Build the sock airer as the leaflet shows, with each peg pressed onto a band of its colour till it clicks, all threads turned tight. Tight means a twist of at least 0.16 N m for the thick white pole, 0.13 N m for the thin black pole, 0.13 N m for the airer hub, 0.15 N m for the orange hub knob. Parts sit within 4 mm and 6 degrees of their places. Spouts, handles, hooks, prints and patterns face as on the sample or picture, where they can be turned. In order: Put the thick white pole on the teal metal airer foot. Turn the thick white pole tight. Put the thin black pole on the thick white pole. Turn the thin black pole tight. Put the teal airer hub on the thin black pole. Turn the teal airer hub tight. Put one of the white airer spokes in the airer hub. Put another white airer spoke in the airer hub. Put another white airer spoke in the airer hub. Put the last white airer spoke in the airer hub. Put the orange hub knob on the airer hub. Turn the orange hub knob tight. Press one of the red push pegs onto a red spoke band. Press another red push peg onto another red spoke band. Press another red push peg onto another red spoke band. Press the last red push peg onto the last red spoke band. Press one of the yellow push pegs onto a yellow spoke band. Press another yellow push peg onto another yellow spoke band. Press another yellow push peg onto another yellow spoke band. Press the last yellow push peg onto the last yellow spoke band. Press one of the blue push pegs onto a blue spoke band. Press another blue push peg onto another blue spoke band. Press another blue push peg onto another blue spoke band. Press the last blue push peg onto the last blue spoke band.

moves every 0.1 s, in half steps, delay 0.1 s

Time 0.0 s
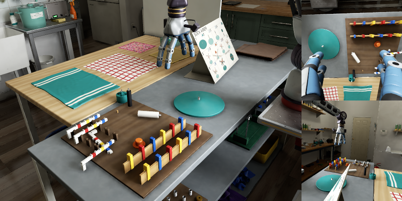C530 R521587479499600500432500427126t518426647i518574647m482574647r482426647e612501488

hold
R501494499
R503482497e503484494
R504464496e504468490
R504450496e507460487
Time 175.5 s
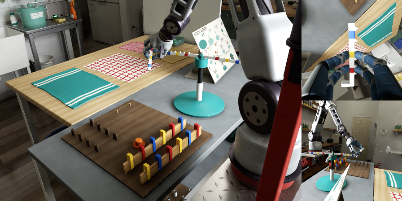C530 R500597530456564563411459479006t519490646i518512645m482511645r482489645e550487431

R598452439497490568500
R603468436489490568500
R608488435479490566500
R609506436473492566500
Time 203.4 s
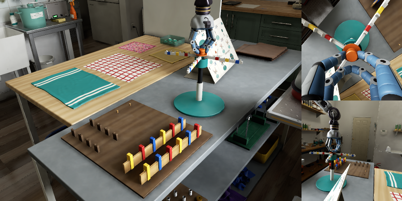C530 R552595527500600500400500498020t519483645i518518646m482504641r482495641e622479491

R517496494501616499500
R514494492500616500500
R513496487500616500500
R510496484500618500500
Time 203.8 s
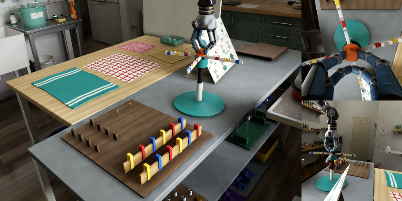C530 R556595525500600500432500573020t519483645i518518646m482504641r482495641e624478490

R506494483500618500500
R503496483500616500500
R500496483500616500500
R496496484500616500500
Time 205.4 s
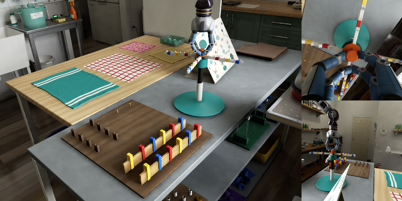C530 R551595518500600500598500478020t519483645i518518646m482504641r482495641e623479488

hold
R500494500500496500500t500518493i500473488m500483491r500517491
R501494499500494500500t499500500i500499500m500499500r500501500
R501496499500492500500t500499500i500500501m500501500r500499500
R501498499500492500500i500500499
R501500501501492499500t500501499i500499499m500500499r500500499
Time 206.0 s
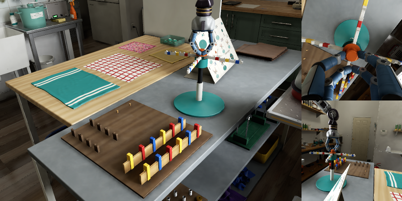C530 R552595518500600500598500482025t519480646i518521648m482506642r482493642e623478488

R503500500501490499500t500500499i500500499
R504500499500472500500t500496499i500503499m500504500r500496500
R508498500500448500500t500492500i500506499m500514503r500487503
R513500501500420500500m500516504r500485504
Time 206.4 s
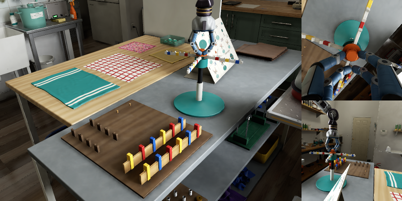C530 R552595518500600500600500493028t519479646i518522647m482507642r482492642e623478487

R516500504499398501500t500497501i500503500m500514504r500487504
R516500507499388501500t500501501m500508502
R514500511500386500500m500504501r500496501
R511500514500386500500
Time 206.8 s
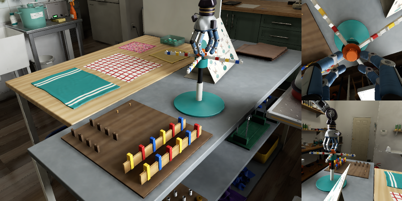C530 R555595519500600500582500557038t519473646i518527646m482523646r482477646e625478487

R508500517500386500500i500499500
R506500517500386500500m500501500r500499500
R501500516500384500500
R497500517499384501500
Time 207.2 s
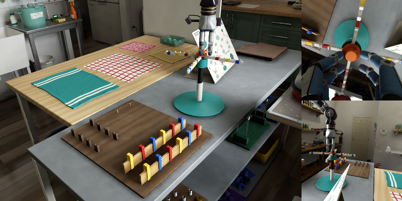C530 R557595522500600500514500599037t519474647i518526646m482525646r482475646e626478488

R494500517499386501500
R490500516500386500500
R487500513500386500500
R486500508500386500500
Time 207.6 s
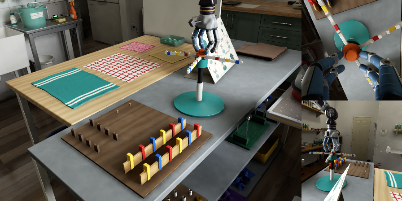C530 R556595525500600500436500577036t519474647i518526646m482526646r482474646e625478490

R486500506500386500500
R483500503500386500500
R483500500499386501500
R484500496499384501500
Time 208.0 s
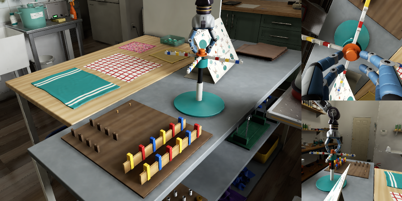C530 R553595527500600501400500505036t519474647i518526646m482526646r482474646e622479491

R484500493500384500500
R484500490500386500500
R487500487500386500500
R492500486500386500500
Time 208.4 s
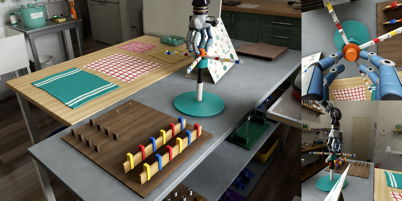C530 R549595525500600500437500422036t519474647i518526646m482526646r482474646e620480491

R494500483499386501500
R499500482499386501500
R503500483500386500500
R507500484500386500500
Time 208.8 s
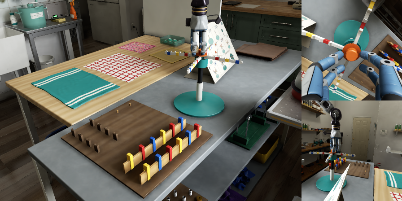C530 R548595522500600500505500400036t519474647i518526646m482526646r482474646e620480490

R509500486499390501500
R508500489499408501500
R507500493500430500500
R504500496500460500500
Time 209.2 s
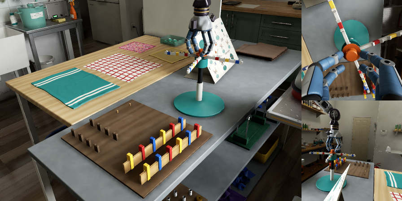C530 R549595519500600500572500431036t519474647i518526646m482526646r482474646e621479488

hold
hold
hold
R500500500500504500500t500504500i500497500m500497500r500503500
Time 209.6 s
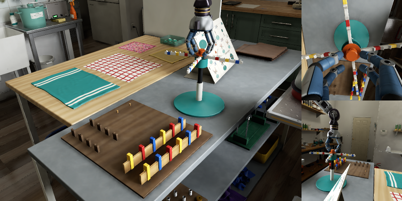C530 R550595519500600500584500445036t519474647i518526646m482526646r482474646e622479488

R499500501500510500500t500507500i500494500m500493500r500506500
R497500503500524500500t500510500i500491500m500490500r500510500
R494500506501544499500t500505500i500489500m500489500r500511500
R492500508501574499500t499500500i500501500m500495500r500505500
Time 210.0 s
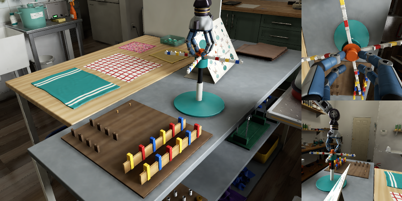C530 R550595519500600500579500438025t519480647i518521646m482520646r482480646e622479488

R492500511500600500500t500499499m500496500r500504500
R493500516500614500500t500516494i500481492m500484493r500516493
R496500518500618500500t500529487i500462481m500467481r500533481
R501502518500618500500t500537479i500452468m500460469r500540469
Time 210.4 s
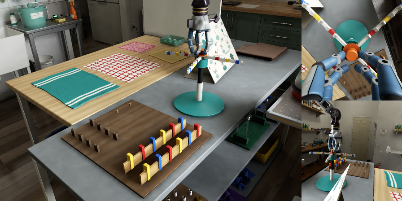C530 R548595521500600500524500403024t518481647i518520646m482511645r482489645e620480489

R506500517501616499500m500466474r500534474
R507500516501616499500i500452469r500533475
R510500513500616500500
R513500510500616500500
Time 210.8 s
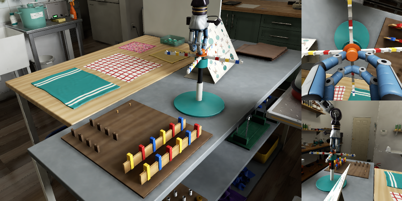C530 R549595525500600500444500417021t518483646i518519646m482505642r482495642e620480491

R514500509501616499500
R517500506501618499500
R517500503500618500500
R517500497500616500500
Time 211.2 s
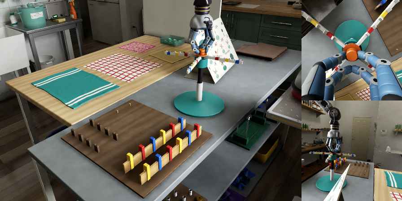C530 R552595527500600500401500487021t518483646i518519646m482505642r482495642e622479491

R517500494501616499500
R514498492501616499500
R511500489500618500500
R509500486500618500500
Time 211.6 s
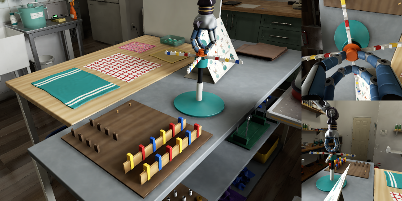C530 R555595526500600500425500566021t518483646i518519646m482505642r482495642e624478490

R507500484500616500500
R503500483501616499500
R500500483500618500500
R496500484500618500500
